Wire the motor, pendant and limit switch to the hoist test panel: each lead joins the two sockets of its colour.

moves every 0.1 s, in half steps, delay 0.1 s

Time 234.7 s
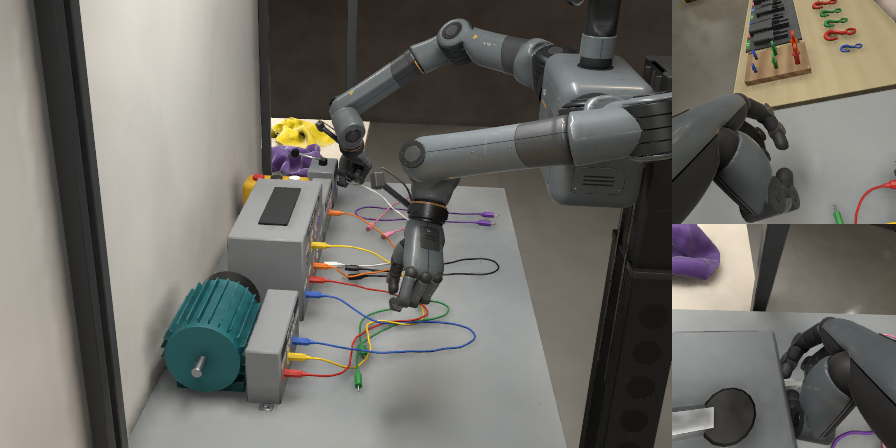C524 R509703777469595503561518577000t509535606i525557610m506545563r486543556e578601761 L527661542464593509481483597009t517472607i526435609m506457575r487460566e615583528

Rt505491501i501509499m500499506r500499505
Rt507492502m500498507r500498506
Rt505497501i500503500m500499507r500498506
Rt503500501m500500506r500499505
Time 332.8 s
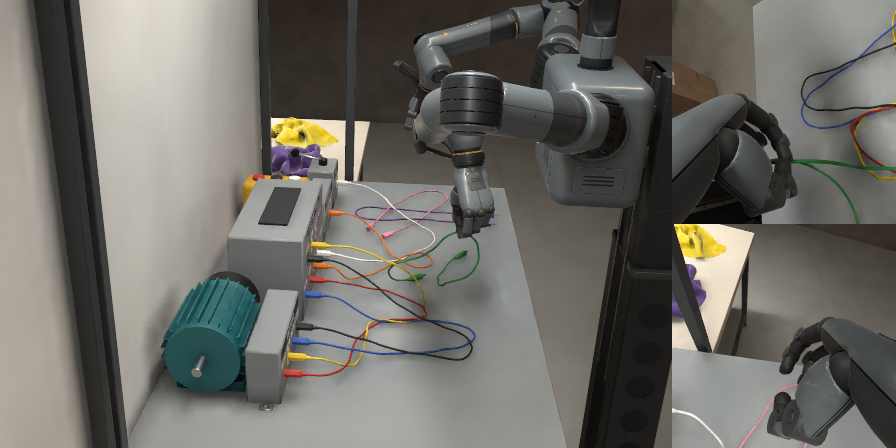C524 R552662776463593498538517591010t517528608i526564609m506544575r487540567e641586773 L568671626494596528469471591000t518462608i524451610m506454563r486457556e555585559

L543588422486500501500
L541582426488500503500
L538574430490500503500
L534566436490500501500
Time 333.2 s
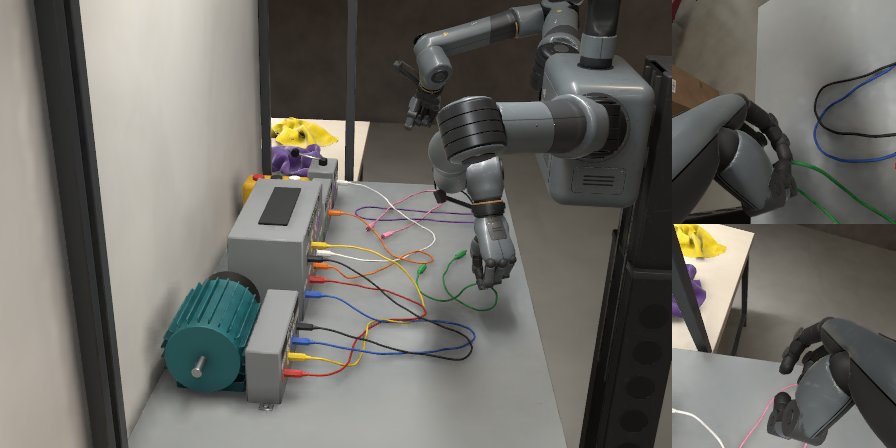C524 R552662776463593498538517591010t517528608i526564609m506544575r487540567e641586773 L577691609492598519469479593000t518462608i524451610m506454563r486457556e556595555

L531558443492500501500
L525550449494500501500e505522491
L522542454494500501500
L518534460
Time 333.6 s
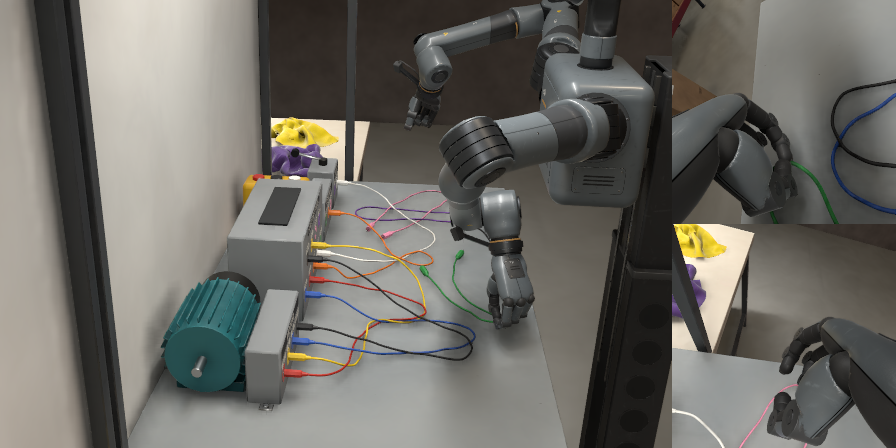C524 R552662776463593498538517591010t517528608i526564609m506544575r487540567e642586773 L583704596492599514469484594000t518462608i524451610m506454563r486457556e557602551

L515528466t503480487i499520482
L509518473t502484490i499516486m500500499r500500499
L508512481t501488494i499513490
L503506492t500489494i499511491
